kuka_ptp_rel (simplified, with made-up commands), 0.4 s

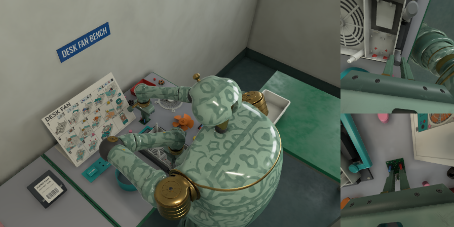R joints 67 11 -62 43 84 -98 -33, 604 -167 17, 0 0 -100, 100 1 0, 13. L joints 89 1 -115 114 96 -84 53, 270 -29 60, 0 0 -100, -100 0 0, 19. Torso joints 329. Base. Camera -158 519 1231, 42 -50 -76, -77 -64 0

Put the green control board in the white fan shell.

R: PTP_REL {A1 0.01, A2 -0.03, A3 0.00, A4 -0.09, A5 -0.01, A6 0.03, A7 -0.06}
R: GRIP(6.2)
L: PTP_REL {A1 0.54, A2 -0.01, A3 0.29, A4 0.23, A5 0.66, A6 -0.16, A7 0.06}
L: GRIP(33.6)
